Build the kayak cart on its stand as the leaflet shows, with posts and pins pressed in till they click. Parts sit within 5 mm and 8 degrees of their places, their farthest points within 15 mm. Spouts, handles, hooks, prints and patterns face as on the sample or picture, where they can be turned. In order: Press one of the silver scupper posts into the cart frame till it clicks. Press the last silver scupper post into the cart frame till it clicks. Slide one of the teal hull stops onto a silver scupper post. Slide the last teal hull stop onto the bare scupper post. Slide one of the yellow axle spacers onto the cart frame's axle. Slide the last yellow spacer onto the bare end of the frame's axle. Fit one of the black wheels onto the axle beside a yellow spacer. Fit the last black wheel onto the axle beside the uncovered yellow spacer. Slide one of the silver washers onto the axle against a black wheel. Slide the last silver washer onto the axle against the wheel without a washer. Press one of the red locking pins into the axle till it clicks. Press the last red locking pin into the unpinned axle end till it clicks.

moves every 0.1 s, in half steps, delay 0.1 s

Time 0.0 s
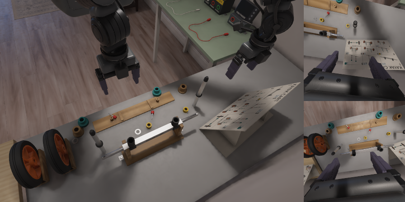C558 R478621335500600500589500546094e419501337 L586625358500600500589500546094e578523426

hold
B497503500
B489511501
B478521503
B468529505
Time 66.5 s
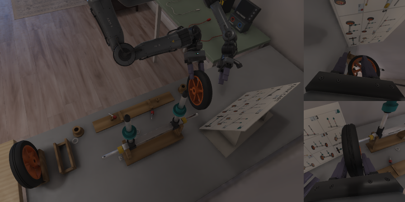C558 R568674388515556419403491476044e479641396 L607696404474527407500404472044e599648534

R530508417485504505500e527458480
R505510412487504506500e508466473
R497506427488504504500e504472478
R497504450490502503500e503480486
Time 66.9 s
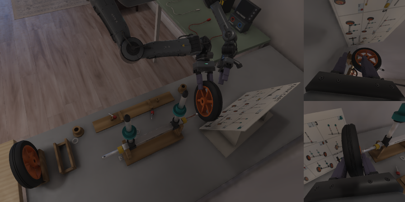C558 R572675373511550414403486480044e483635393 L607696404474526407500404473044e599648534

R499502468493502502500e503486491
R500500483e502492494
R498498493496500500500e501496498
Re500496500
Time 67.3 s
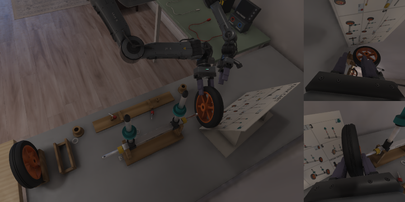C558 R572676367509547412403484481044e483632390 L607696404474526407500404473044e599648534

R500496500
hold
hold
R502510494497504503500
R504524489496506505500
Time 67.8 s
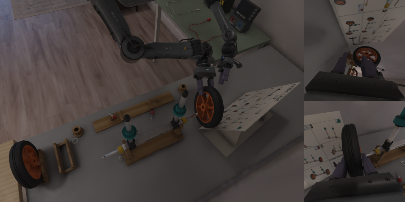C558 R572676367509547412403484482044e484632391 L607696404474527407500404472044e599648534

R505530487495506502500
R502528488495506502500
R498528493
R496528500
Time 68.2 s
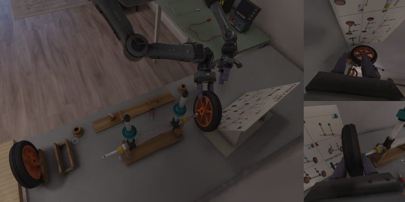C558 R572684364503546411403481487044e488632394 L607696404474527407500404472044e599648534

R492524504
R492520505498498499500
R492512504499496497500
R491504501499496497500
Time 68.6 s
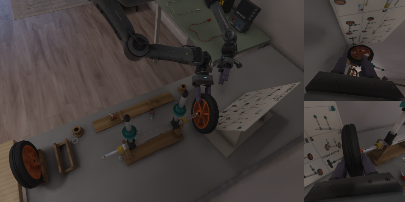C558 R571689365504546412403481486044e488633394 L607696404474527407500404472044e599648534

R490498498499496497500
R492496499499494497500
R492496497499494497500
R494496498499494497500
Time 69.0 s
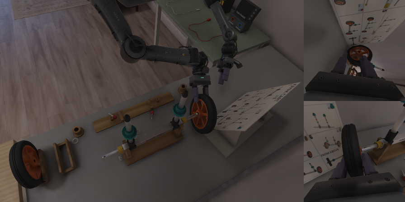C558 R569690365508547412403483482044e484633391 L607696404474527407500404472044e599648534

R494494498499494497500
R492494499500494496500
R491496497500496496500
R491496497499496497500
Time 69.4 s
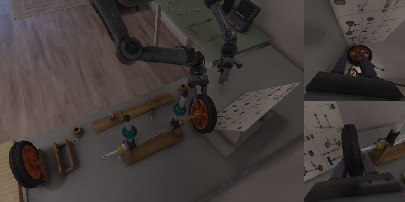C558 R567689365515549414404487476044e479632387 L607696404474527407500404472044e599648534

R492496499499494497500
R492496499499494497500
R491496497499496497500
R491496497500496496500
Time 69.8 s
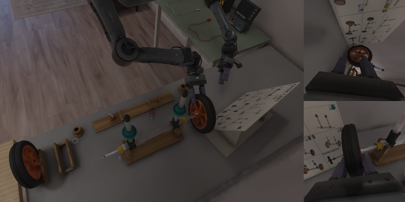C558 R565689364519549415405488472044e476631385 L607696404474527407500404472044e599648534

R491496497500496496500
R491498497499496497500
hold
R497498497
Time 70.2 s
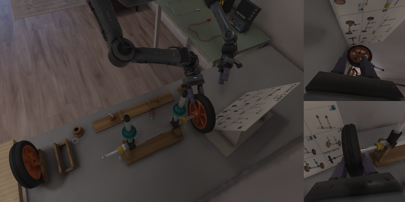C558 R564689364525549417406492467044e473628382 L607696404474527407500404472044e599648534

hold
R497498497
hold
R493498495498500499500
R488496493499496497500
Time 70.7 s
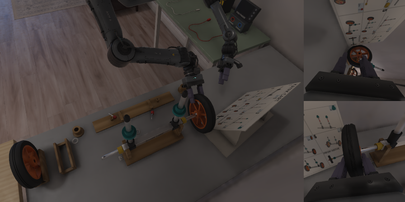C558 R564689364526549417406492466044e473628381 L607696404474527407500404472044e599648534

R486496493500494496500
R484496492500496496500
R484496490499496497500e476490485
R484498490499496497500e476488485
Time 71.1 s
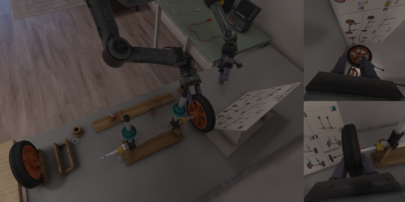C558 R562688364533550420408496460044e470624377 L607696404474527407500404472044e599648534

R484498490500494496500e483478483
R483498489501496496500e485478484
R469498485501496498500e478472479
R457498478e471468474
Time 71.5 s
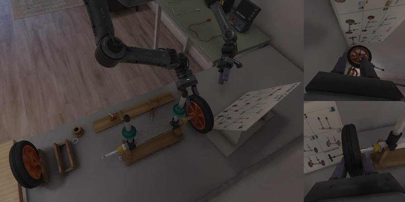C558 R557688361538550422411499455044e463618372 L607696404474527407500404472044e599648534

R454498475498500499500
R461500479
R470500483
R481498489
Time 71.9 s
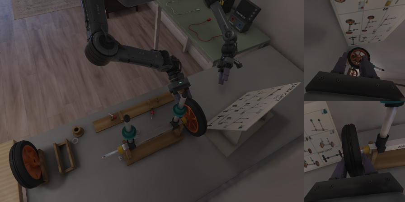C558 R548688357539550423411499455044e458613369 L607696404474527407500404472044e599648534

R489498494
hold
hold
R501500498500500500516
hold
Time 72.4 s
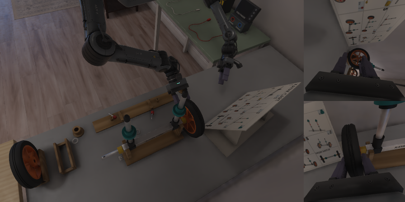C558 R547688356538550422411499455044e456612368 L607696404474527407500404472044e599648534

R501500498500500500500
hold
hold
hold
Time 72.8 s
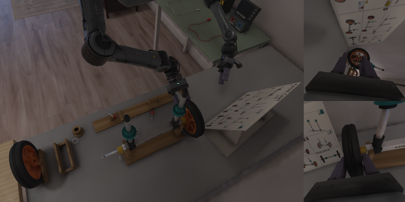C558 R547688356539550423411499455060e456612368 L607696404474527407500404473044e599648534

R499500504
R492490516
R485480529
R480476537
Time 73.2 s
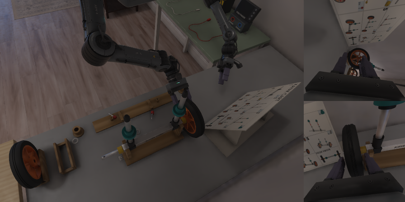C558 R546687358539550423411499455060e456613368 L607696404474526407500404473044e599648534

R474474542500500500510
R457474531502500501500
R437476515504500501500
R415480492507500505500
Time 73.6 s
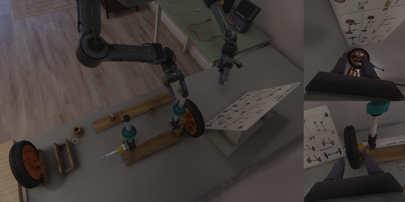C558 R538681366538551423411500455068e445614367 L607696404474527407500404472044e599648534

R403486475509500505500
R396490464509500503500
R398492458509500503500
R401492457511500506500
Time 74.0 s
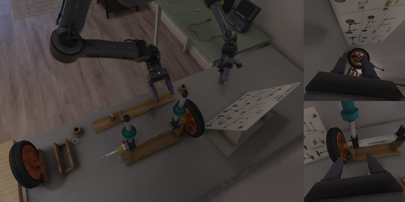C558 R516678360537557427411500455070e425600365 L607696404474527407500404472044e599648534

R400494459511500506500e412416512
R397496460511500506500e393440531
R397496460509500505500e367482555
R399496461509500505500e357512577
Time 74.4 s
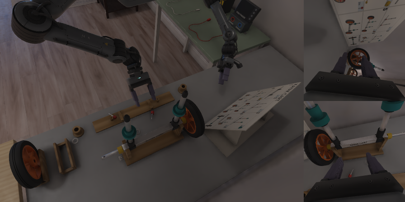C558 R494676351535564432411499454070e401588372 L607696404474526407500404473044e599648534

R399494461509500503500e368516592
R398492458509500503500e388508595
R396492458509502505500e410502588
R398492458511502506500
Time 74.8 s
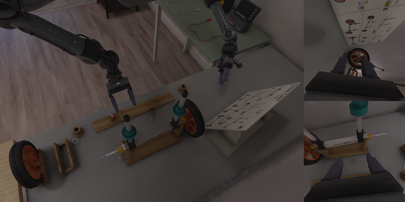C558 R472675342533570436411500454070e376590392 L607696404474527407500404472044e599648534

R400494459511500506500
R398492458509500505500
R399492461509500505500
R400492459509500505500
